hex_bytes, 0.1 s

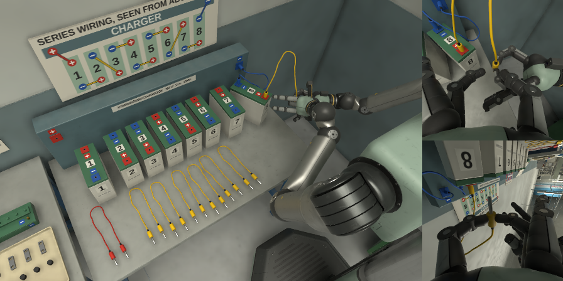R 379 973 889, -100 0 -3, 3 0 -100, 9, tips 0 -16 128, 23 83 143, 0 11 130, -23 87 141. L 380 932 853, -9 61 79, 100 2 9, 26, tips 0 23 145, 23 -102 129, 0 -21 147, -23 -103 129. Base. Camera 1918, 2 82 57, 100 -2 0

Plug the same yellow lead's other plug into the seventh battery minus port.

800800800800800800FFF8008008008008008008008008008008008008088108137F1812801CB0800800800800800800800800800800800800800800800
